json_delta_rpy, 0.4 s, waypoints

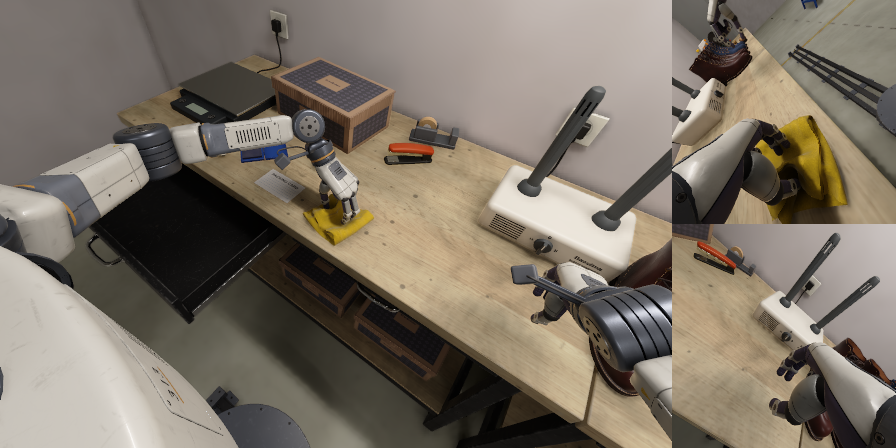R 566 -334 1032, 9 1 -100, 99 7 9, 34, tips 15 22 125, 24 71 125, 6 71 125, -10 40 66, -21 39 60. L 595 119 924, 0 2 -100, 1 100 2, 45, tips 15 -16 125, 25 -78 125, 6 -74 125, -10 -41 63, -22 -39 57. Base. Camera 166 -186 1510, 52 37 -77, 61 -79 3

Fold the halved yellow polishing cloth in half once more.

{"right": {"position": {"x": 0.0, "y": -0.2, "z": -0.1}, "thumb": {"thumb_x": 0.7, "thumb_y": 0.2, "thumb_z": 0.4}, "index": {"index_x": 0.2, "index_y": 0.0, "index_z": 0.0}, "middle": {"middle_x": -0.5, "middle_y": 0.1, "middle_z": -0.1}, "ring": {"ring_x": -0.1, "ring_y": 0.1, "ring_z": -0.7}, "little": {"little_x": 0.2, "little_y": 0.0, "little_z": 0.0}}, "left": {"position": {"x": 2.2, "y": -1.6, "z": 36.2}, "grip": 0.54, "thumb": {"thumb_x": 0.1, "thumb_y": 3.0, "thumb_z": -0.3}, "index": {"index_x": -0.9, "index_y": -2.6, "index_z": -0.4}, "middle": {"middle_x": 0.1, "middle_y": -6.5, "middle_z": -0.3}, "ring": {"ring_x": 0.0, "ring_y": 1.1, "ring_z": 2.9}, "little": {"little_x": 0.4, "little_y": -0.2, "little_z": 1.8}}}
